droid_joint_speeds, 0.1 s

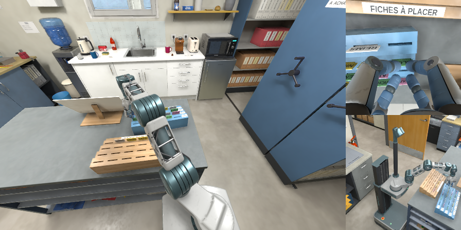R joints -47 18 38 63 2 72 -23, 619 364 144, 10 5 -99, 64 76 10, 21, tips 0 -20 157, 20 0 158, 0 20 158, -20 0 157. Torso joints 588. Base. Camera 22 156 703, 71 -6 -70, -9 -100 0

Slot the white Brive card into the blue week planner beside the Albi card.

[-0.23, -0.14, -0.10, 0.14, 0.21, 0.19, 0.26, 0.87, 0.000, 0.000, 0.000, 0.000, 0.000, 0.000, 0.000, 0.000, 0.000, 0.000, 0.000, 0.000, 0.000, 0.000, 0.000, 0.00]
